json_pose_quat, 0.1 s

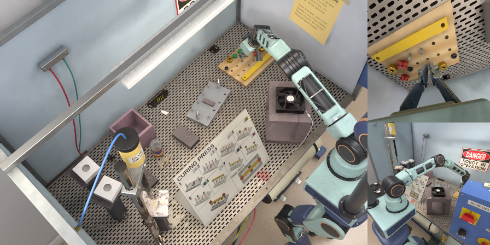R 753 -247 68, 39 -7 -92, 16 99 0, 9. Base. Camera -116 819 1746, 42 -30 -86, -70 -71 -9
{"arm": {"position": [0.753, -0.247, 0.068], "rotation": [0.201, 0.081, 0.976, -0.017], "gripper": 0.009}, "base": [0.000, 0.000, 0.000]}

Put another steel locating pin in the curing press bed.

{"arm": {"position": [0.753, -0.248, 0.080], "rotation": [0.200, 0.081, 0.976, -0.017], "gripper": 0.000}}
